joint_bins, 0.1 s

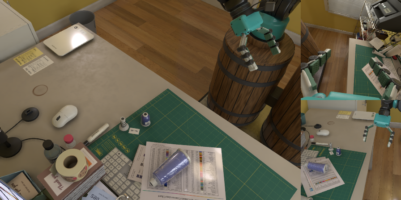R joints -88 9 115 52 84 90, 30 523 305, -78 13 -61, 11 99 7, 116. Camera -102 1187 834, 43 -45 -78, -73 -69 0

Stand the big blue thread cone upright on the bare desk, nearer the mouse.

127 130 127 127 120 117 198
